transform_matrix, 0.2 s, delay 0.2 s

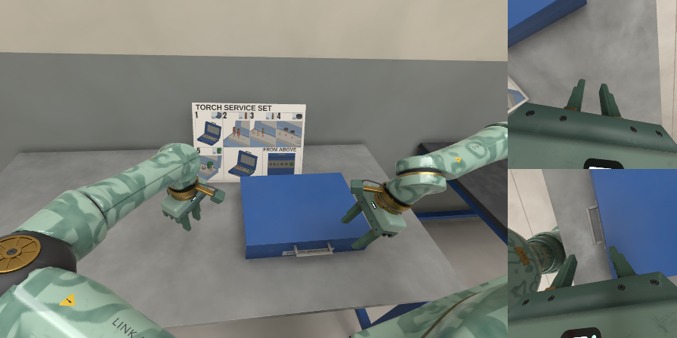R 358 -68 184, 8 30 -95, 98 -19 3, 60. L 516 310 149, 0 0 -100, -69 73 0, 28. Base. Camera 129 284 688, 69 -24 -69, -29 -96 5
right matrix: 0.174 0.981 0.083 0.358 0.936 -0.191 0.297 -0.068 0.307 0.026 -0.951 0.184; gripper: 0.060
left matrix: -0.725 -0.689 -0.004 0.516 -0.689 0.725 -0.005 0.310 0.006 -0.001 -1.000 0.149; gripper: 0.028
base: 0.000 0.000 0.000

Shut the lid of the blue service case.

right matrix: 0.178 0.981 0.073 0.359 0.936 -0.191 0.295 -0.069 0.303 0.016 -0.953 0.186
left matrix: -0.725 -0.689 -0.004 0.516 -0.689 0.725 -0.004 0.310 0.006 0.000 -1.000 0.149
